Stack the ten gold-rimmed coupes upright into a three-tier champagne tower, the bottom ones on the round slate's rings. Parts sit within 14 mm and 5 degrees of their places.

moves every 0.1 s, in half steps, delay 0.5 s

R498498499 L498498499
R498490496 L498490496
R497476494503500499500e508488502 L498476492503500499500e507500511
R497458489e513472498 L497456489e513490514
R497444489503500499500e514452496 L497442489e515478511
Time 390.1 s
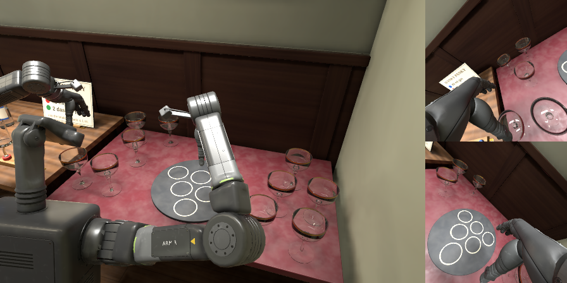C533 R491623424500600500510500600096t515488623i521606624m504606625r487607622l472604602e508612334 L380618460500600500490500400096t515512623i521394624m504394625r487393622l472396602e304599429

R498438492e506438497 L497438494e516470504
R498438499e502432497 L497440498500500500500e515470502
R497448501e500436496 L497450501e513470498
R497454501e501442494 L499456502e509470496
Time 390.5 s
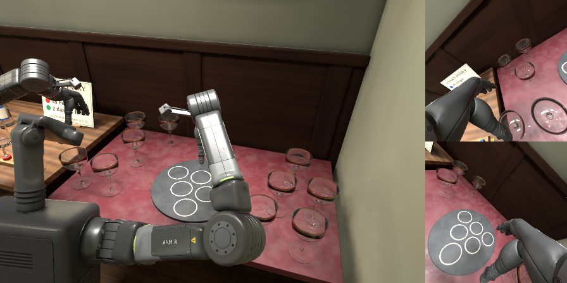C533 R491620424500600501510499600096t515488623i521606624m504606625r487607622l472604602e509611334 L380615459500600501490501400096t515512623i521394624m504394625r487393622l472396602e304599429

R497456501e502444492 L497458501e507470495
R498454499e501442494 L498456499e508468493
R497456501e501442494 L497458501e510470494
R499456502e500442496 L499458502e512472495
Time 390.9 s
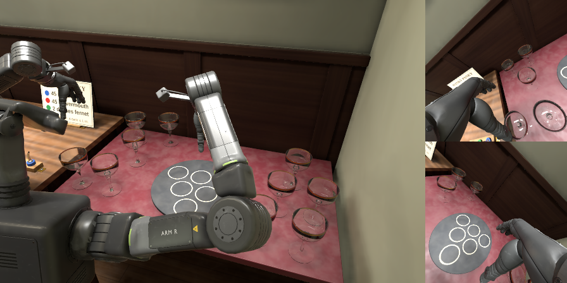C533 R491608422500600501510499600096t515488623i521606624m504606625r487607622l472604602e510600333 L379603458500600501490501400096t515512623i521394624m504394625r487393622l472396602e307593430

R498460503500500500500e501444498 L498462503e513478498
R498466503e503448499 L498468503498500499500e513484501
R497480505498500499500e504462500 L497482505e513498505
R498494503 L498496503e513510510
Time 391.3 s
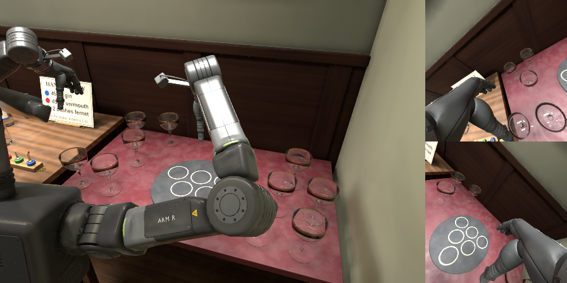C533 R491600422500600501510499600096t515488623i521606624m504606625r487607622l472604602e510588331 L379594458500600501490501400096t515512623i521394624m504394625r487393622l472396602e309587429

L499504502499500502500
hold
hold
hold
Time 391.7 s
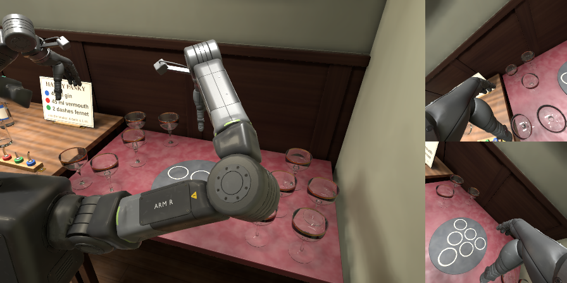C533 R491592423500600501510499600096t515488623i521606624m504606625r487607622l472604602e510577331 L380587459500600500490500400096t515512623i521394624m504394625r487393622l472396602e311583429

hold
B501497493
B503491480
B505483462
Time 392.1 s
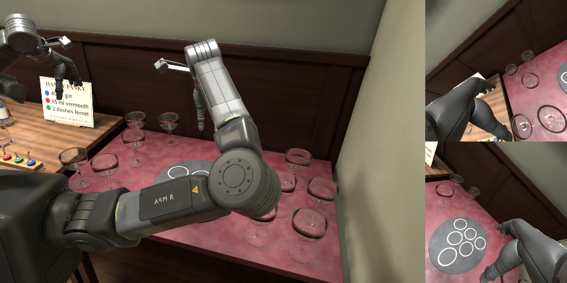C533 R491593424500600499510501600096t515488623i521606624m504606625r487607622l472604602e511574331 L380588460499600499490499400096t515512623i521394624m504394625r487393622l472396602e312584430

L505496499500500500500 B507475448
R506500497501500503500 B508470437
B509467430
B509467429
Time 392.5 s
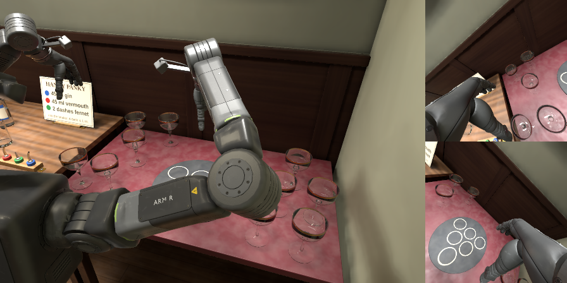C533 R492592423501600500511500599096t515488623i521606624m504606625r487607622l472604602e511574330 L381588460500600500489500401096t515512623i521394624m504394625r487393622l472396602e313584430

B508469434
B507472441
B506478452
L494498499 B504486468
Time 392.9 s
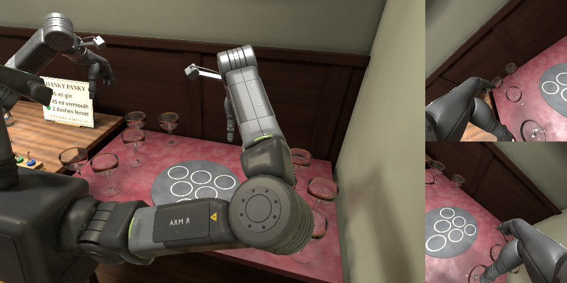C533 R516593406500600500526500596096t515488623i521606624m504606625r487607622l472604602e519575314 L412588460500600499474499403096t515512623i521394624m504394625r487393622l472396602e336584440

B502494485
hold
hold
hold
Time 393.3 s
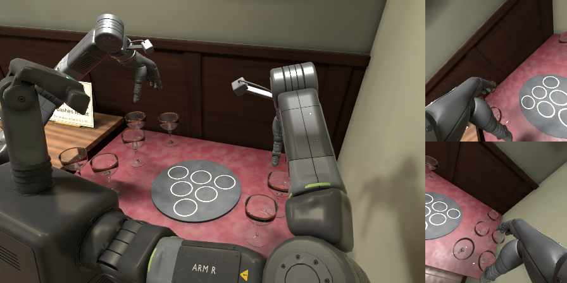C533 R541593381499600500544500590096t515488623i521606624m504606625r487607622l472604602e526575289 L449588454500600500456500410096t515512623i521394624m504394625r487393622l472396602e371584449

hold
hold
hold
hold
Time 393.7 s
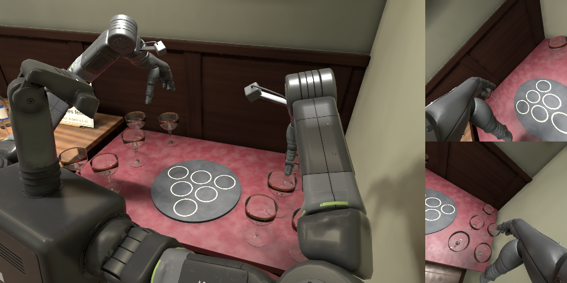C533 R544593376500600500547500588096t515488623i521606624m504606625r487607622l472604602e527574282 L455588452500600500453500412096t515512623i521394624m504394625r487393622l472396602e382584450

hold
hold
hold
hold
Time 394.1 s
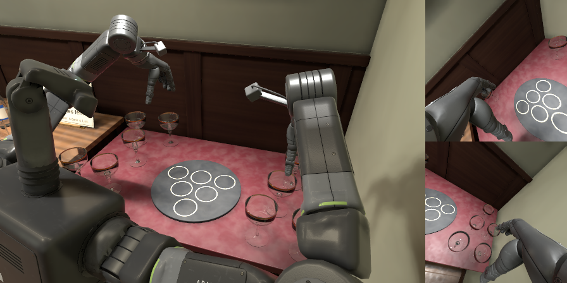C533 R545593376499600500547500588096t515488623i521606624m504606625r487607622l472604602e527575282 L456588452500600500453500412096t515512623i521394624m504394625r487393622l472396602e382584450

R499498497
R501502494
R506506490502502501500
R512514484502504504500e503522486
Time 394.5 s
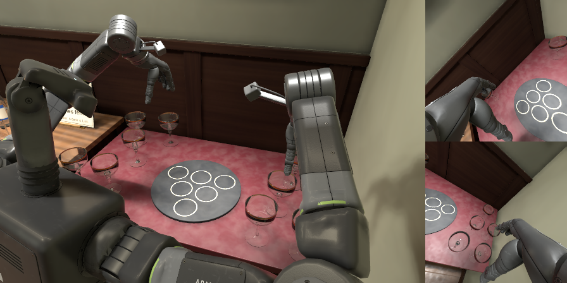C533 R545593376500600500547500588096t515488623i521606624m504606625r487607622l472604602e527575282 L456588452500600500453500412096t515512623i521394624m504394625r487393622l472396602e382584450

R516522479504504505500e502528480
R517528478504504505500e505536480
R519534479504504505500e510546483
R517542482503502506500e513554485
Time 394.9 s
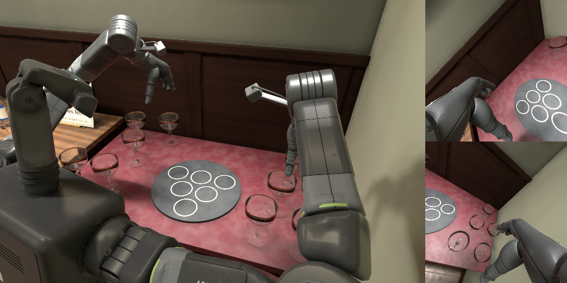C533 R545593375500600500547500588096t515488623i521606624m504606625r487607622l472604602e527575282 L456588452500600500453500412096t515512623i521394624m504394625r487393622l472396602e382584450

R514550487503500506500e514558487
R507554495503498506500e516560493
R501554505503494506500e519558504
R493556517501490505500e524564514
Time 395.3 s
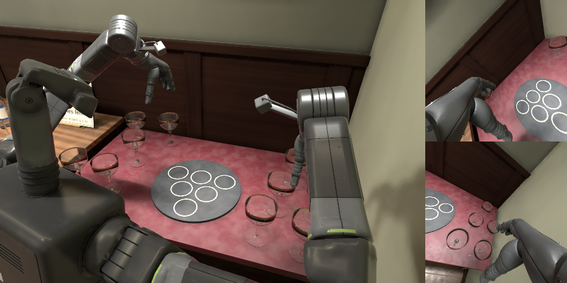C533 R549598371496600503550499587096t515488623i521606624m504606625r487607622l472604602e528581278 L456588452500600500453500412096t515512623i521394624m504394625r487393622l472396602e382584450

R486554529501488505500e527560522
R477550537501486503500e527554529
R471544543500482500500e528544536
R464538546499480497500e527538538
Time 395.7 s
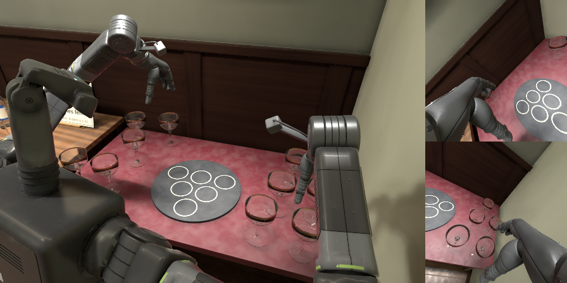C533 R552609370491599506550499587096t515488623i521606624m504606625r487607622l472604602e531592276 L456588452500600500453500412096t515512623i521394624m504394625r487393622l472396602e382584450

R461532549499480495500e525532544
R458524550499480493500e526526547
R459518548498480492500
R462512543499482490500e520514546
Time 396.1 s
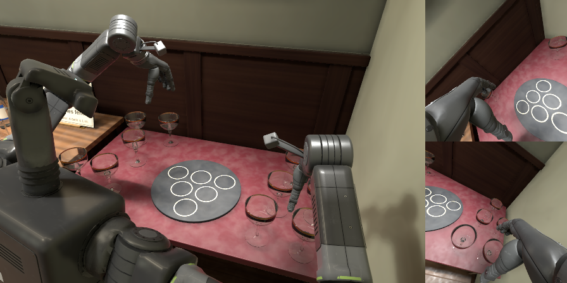C533 R549619376488599506542500591096t515488623i521606624m504606625r487607622l472604602e535604280 L456588452500600500453500412096t515512623i521394624m504394625r487393622l472396602e382584450

R463510537499484490500e514496536
R467502530499486490500e511484525
R473500524498488492500e508486526
R478500518497490494500e508492523
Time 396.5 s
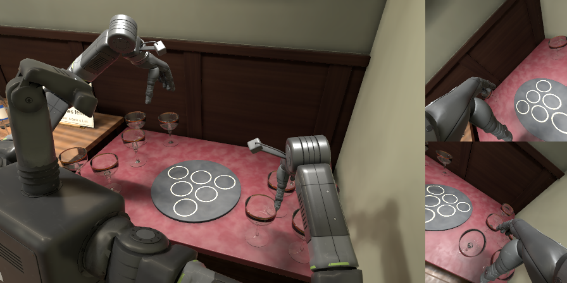C533 R542626385491600503529500596096t515488623i521606624m504606625r487607622l472604602e541611289 L456588452500600500453500412096t515512623i521394624m504394625r487393622l472396602e382584450

R487500511499494495500
R491500504
hold
hold
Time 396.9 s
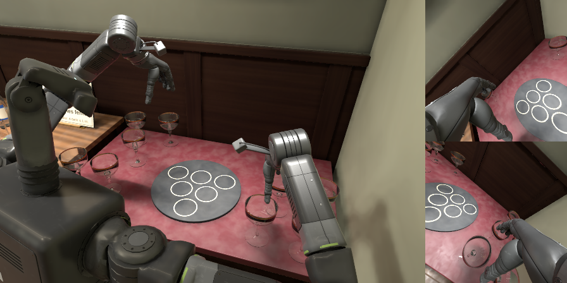C533 R535628392497600501518500598096t515488623i521606624m504606625r487607622l472604602e544611296 L456588452500600500453500412096t515512623i521394624m504394625r487393622l472396602e382584450

hold
hold
hold
R497496498500498500500
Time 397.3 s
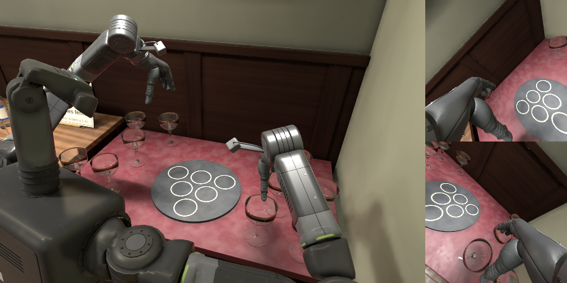C533 R533628394500600500514500599096t515488623i521606624m504606625r487607622l472604602e545610300 L456588452500600500453500412096t515512623i521394624m504394625r487393622l472396602e382584450

R497494498
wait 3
Lt500501500i500499500
Lt500506498i500493497m500496498r500499499
Lt500514493i500484491m500489494r500492496l500496497
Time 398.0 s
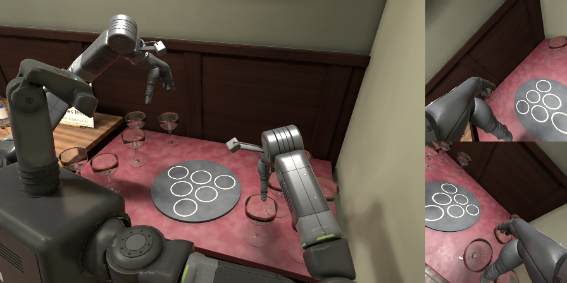C533 R533628394500600500514500599096t515488623i521606624m504606625r487607622l472604602e544610300 L456588452500600500453500412096t515512623i521394624m504394625r487393622l472396602e382584450

Lt502520487i500479485m500481487r500484490l499489492
Lt500518486m500482486r500482488l498486488
Lt497510490i500490490r500489491l498485487
Lt499504496i500495495m500494495r500493494
Lt500501498r500495495
Ll499496496
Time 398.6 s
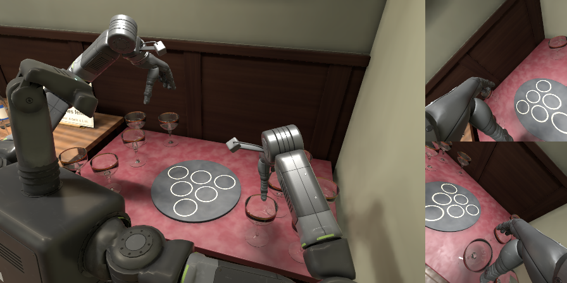C533 R533628394500600500514500599096t515488623i521606624m504606625r487607622l472604602e545610300 L456588452500600500453500412096t515522619i521385620m504386621r487388619l472394601e382584450

Rt500499500i500501500 Lr500498498l499496495
Rt500494498i500507497m500504498r500502499
Rt500486493i500518490m500512493r500508496l500504497
Rt500481488i500521486m500519488r500514491l499511492
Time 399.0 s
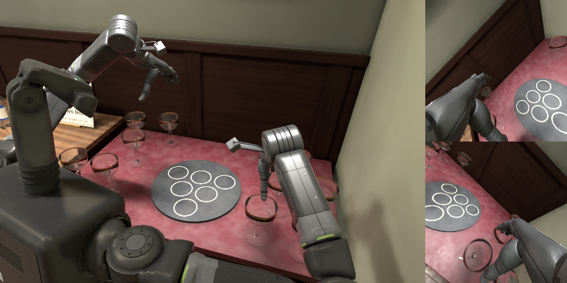C533 R533628394500600500514500599096t515488623i521606624m504606625r487607622l472604602e545610300 L456588452500600500453500412096t514536607i521371608m504370609r487372607l470379589e382584450

Rt500482486i500514488m500518486r500515489l499515488
Rt499490491i500509490m500512490r500515488l498515487
Rt500496494r500511491
Rt500499498l499505494
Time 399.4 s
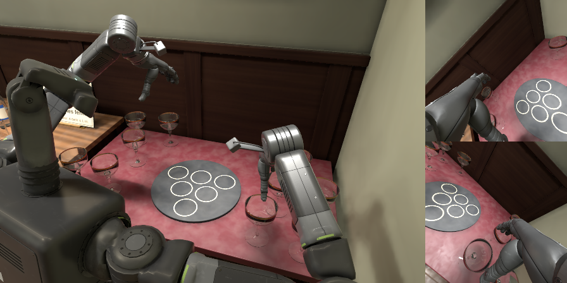C533 R533628394500600500514500599096t515484622i521609623m504609624r487608621l472605602e545610300 L456588452500600500453500412096t515536606i521370607m504370608r487370604l469375584e382584450

Rl499504495
R496502500t500504505i500495505m500495505r500494505l502496505 L495502501t500495505i500506505m500505504r500505504l501504504
R496514500t500510509i500489509m500489509r500488510l502492509 L488510509t500489509i500511509m500511509r500510509l502508509e476496502
R496528500t500511509i500487510m500487510r500488510l502490510 L477524519501502498500t500489509i500513510m500512510r500511509l502508509e450496506
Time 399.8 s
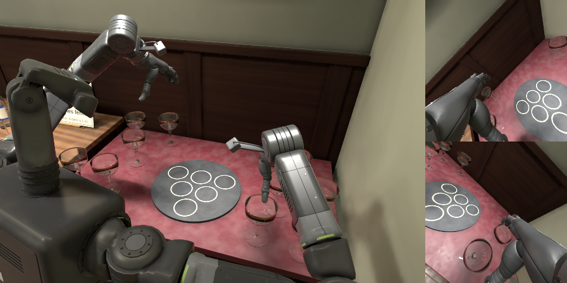C533 R533628394500600500514500599096t514464608i521628609m504629609r487627608l470620589e545610300 L456588452500600500453500412096t515536606i521370607m504370608r487370604l469375583e382584450

R497540501t500510506i500488508m500488508r500489508 L464540530501504498500t500491507i500512508m500512509r500512509l501507507e428502510
R496546500t500507504i500494504m500494504r500494504l500495504 L453558542500506500500t500494504i500506504m500505504r500505504e415514512
R496548500i500496502m500496502r500496502 L443572552500506500500t500496502i500503502m500504502r500505503l500505504e411534511
R498542499500502500500t500502502i500499500m500499500 L439580559500508500500t500497502i500499500m500501500e414554513
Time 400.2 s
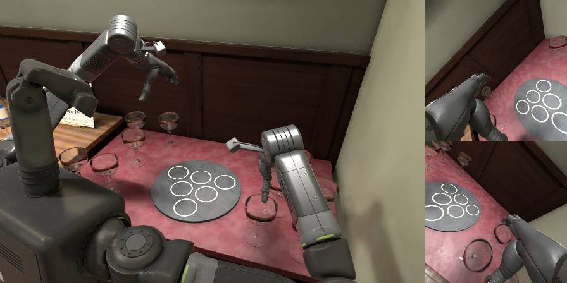C533 R533629394500600500514500599096t515466609i521627610m504627611r487627608l471621588e545610300 L455588452500600500453500412096t515534609i521374610m504373611r487372607l470378586e382584450

R498532499t500496498i500497502m500498501 L436582560500508500500t500503498i500503501m500503501r500502501e416564510
R498516499t500494496i500501500m500500501 L438580561500506500500t500505497i500501501m500501501e416562503
Rt500501500m500501500 L436582560500506500500t500499500e417562496
R498498499t500506502i500499500m500499500 L435582562500506500500i500501500e426566492
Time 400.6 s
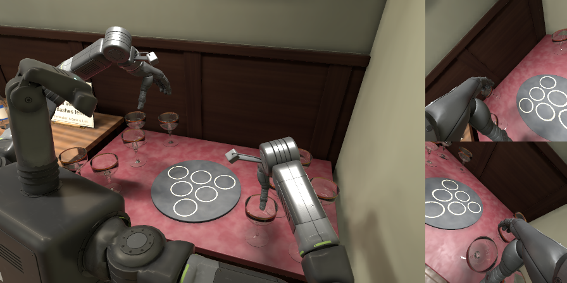C533 R533637394500600500514500599096t515479618i521614619m504614621r487615617l472612597e544611297 L449597459500600500450500413096t515522618i521386620m504385621r487384617l471386595e369584451

Rt500510504i500496501m500498500 L435582562500506500500t500499500i500500499e429566487
Rt500501501i500500501m501500500 L436580560500506500500t500499501i500500499e432556482
Rt500499499i500501500m500500501 L437580558500506500500t500497501i500502501m500502500e437546478
Rt500498500m500501500 L444572553501506498500t500493502i500504502m500503500e446536478
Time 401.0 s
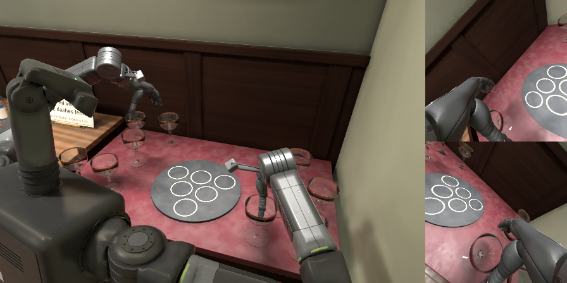C533 R533643394500600500514500599096t515476616i521613620m504613622r487614618l472611597e543612295 L437614471500600500446500416096t515524617i521387621m504387622r487386618l471389597e352595453

Rt500499500 L455558543501506498500t500501500i500499500m500499500
L467544530500506500500t500502500m500498500
L480526519
L487514511500502500500
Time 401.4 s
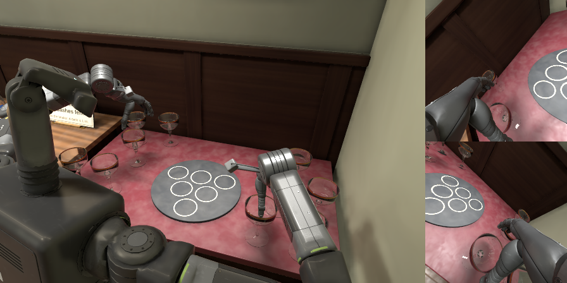C533 R533643395500600500514500599096t515482620i521612621m504612622r487614618l472611597e543612295 L424631483500600500442500418096t515521618i521388620m504387622r487386618l471389597e338608451

L494504503
hold
hold
hold
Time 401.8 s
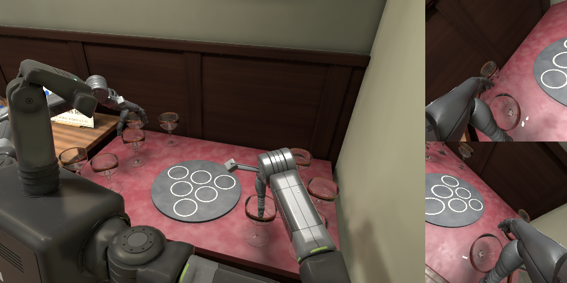C533 R533643395500600500514500599096t515481620i521612621m504613622r487614618l472611597e543612295 L416642491500600500439500421096t515519619i521388621m504387622r487386618l471389597e329614447

hold
hold
L498496499
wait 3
R499510497
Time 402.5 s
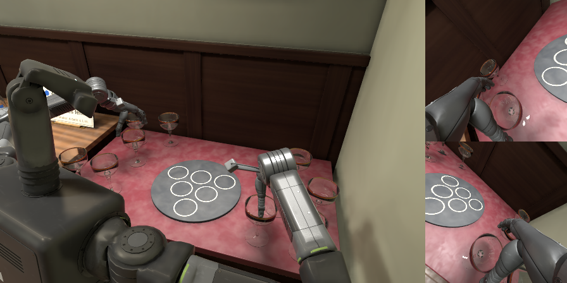C533 R533643395500600500514500599096t515481619i521612621m504613622r487614618l472611597e543612295 L415643492500600500439500421096t515519620i521388620m504387622r487386618l471389597e328614446

R501522498
R501532498 L499498497
R501536498t500504502i500498502m500497502r500498501l500497502
R499534497t500509504i500492504m500491503r500492504l500492505
R498530499t500512504i500487504m500487503r500489504l500490507
R498522499501500498500t500511503i500486503m500489502r500490502l501491506
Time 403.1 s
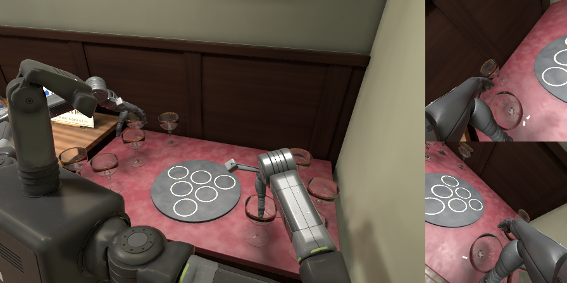C533 R533644395500600500514500599096t515481619i521612621m504613622r487614618l472611597e543612295 L415643492500600500439500421096t515519620i521388620m504387622r487386618l471389597e328614446

R498514499t500508502i500492501m500493501r500490501
R499506497t500493497i500499500m500495500r500494500
Rm500495500r500495500l500496502
Rt501497499i500497501m500501500r500495500l500496502
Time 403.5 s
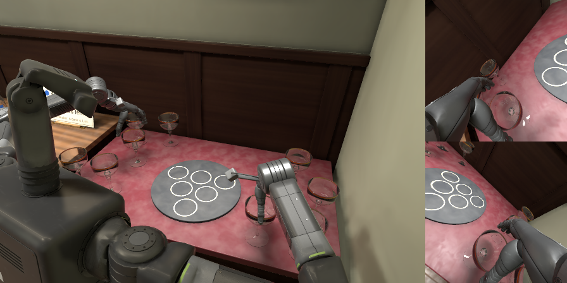C533 R533651394500600500514500599096t515485621i521610623m504609624r488611619l472607600e543613294 L415643492500600500439500421096t515519620i521388620m504387622r487386618l471389597e328614446

R498498499t500505502i500494501m500501500
Rt500510503i500492501m500499500
Rt500510503i500493501
Rt500511503i500489500m500492500r500498500l500499500
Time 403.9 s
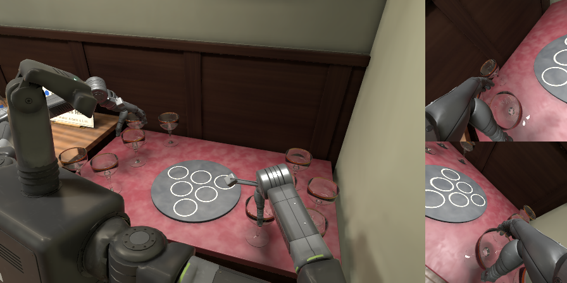C533 R533654394500600500514500599093t514490623i521599625m504598625r488597622l473597606e542613293 L415643492500600500439500421096t515519620i521388620m504387622r487386618l471389597e328614446

Rt501514504i500488501r500494500l500495502
Rr500494500
Ri499491501m500495500r500499500
R498494499
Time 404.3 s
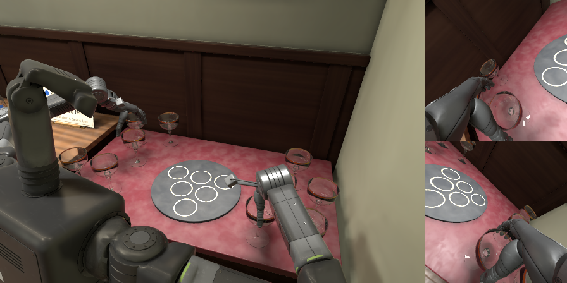C533 R533654394500600500514500599092t515489623i521596625m504597625r488593622l473594608e542613293 L415643492500600500439500421096t515519620i521388620m504387622r487386618l471389597e328614446

R497488501
R485472505502496501500
R471456511502492501500
R446446522501486498500t499516504m500495500
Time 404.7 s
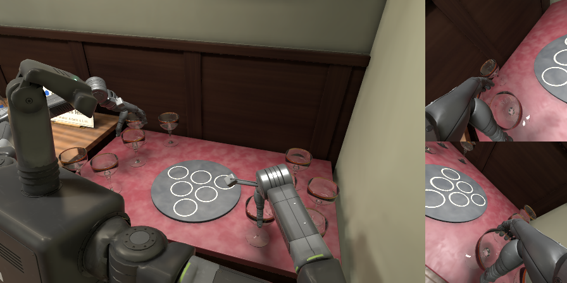C533 R533654394500600500514500599092t515487623i521594625m504594625r487590622l472590609e542613293 L415643492500600500439500421096t515519620i521388620m504387622r487386618l471389597e328614446

R427444532501482498500
R407456542500480500500e520496578
R395472546500478500500
R389488550500476500500
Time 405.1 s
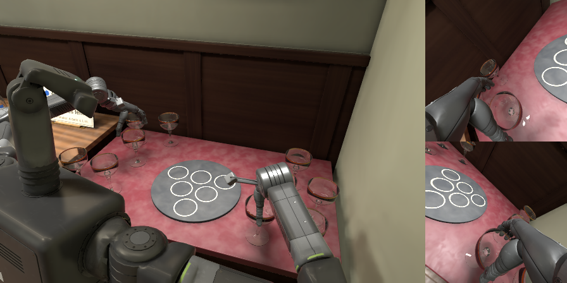C533 R533652395500600500514500599093t516487623i521595625m504595625r487591622l473589609e543613294 L415643492500600500439500421096t515519620i521388620m504387622r487386618l471389597e328614446

R389498550500476500500
R389504550500476500500
R390508548500476500500t498514504
R393512547502476501500e483504610
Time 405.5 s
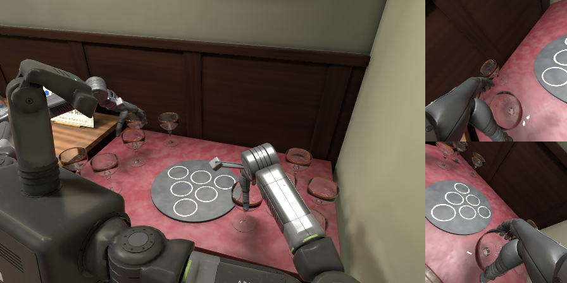C533 R520643401500600500503500600091t516488623i521594625m504595625r487591621l473589609e546613305 L415643492500600500439500421096t515519620i521388620m504387622r487386618l471389597e328614446

R402512543502476501500e478502600
R420508535502478501500
R440504525502480501500
R461504517500486500500
